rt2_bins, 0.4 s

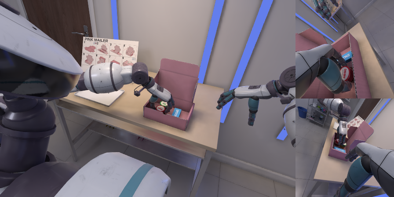R 736 -394 968, 1 9 -100, 33 94 9, 119, tips 21 -14 152, 30 128 154, 6 130 155. L 764 -45 853, 21 6 -98, -29 96 0, 48, tips 21 -22 153, 30 -91 155, 5 -89 155. Base. Camera 43 -249 1445, 76 30 -58, 39 -92 4

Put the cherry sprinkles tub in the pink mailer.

0 173 167 99 145 121 170 0 128 128 128 128 128 128 128 128 128 119 125 182 128 128 128 117 128 136 128 128 120 128 128 119 128 128 128 128
